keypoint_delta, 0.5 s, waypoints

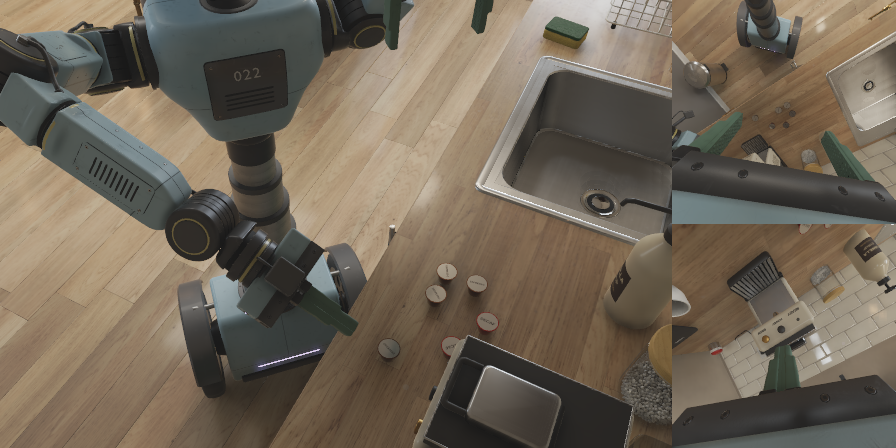R 7 633 371, 81 43 -40, 55 -31 78, 0. L 125 431 684, 0 100 0, 95 0 30, 110. Camera 884, -1 77 64, 100 1 0

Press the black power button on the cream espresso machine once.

R522523484499500500499500500 L500500500
